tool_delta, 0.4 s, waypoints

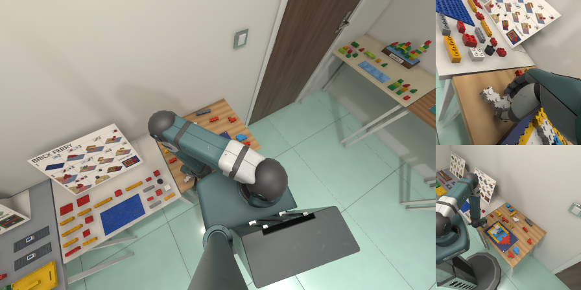R -180 970 252, -4 100 -1, -86 -3 50, 39, tips 17 18 124, 21 73 126, 4 71 126. Base. Camera 994, 0 91 42, 100 0 0

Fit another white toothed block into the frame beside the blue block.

R497500488500500501485t500513498i500497500m500495499 B500500500
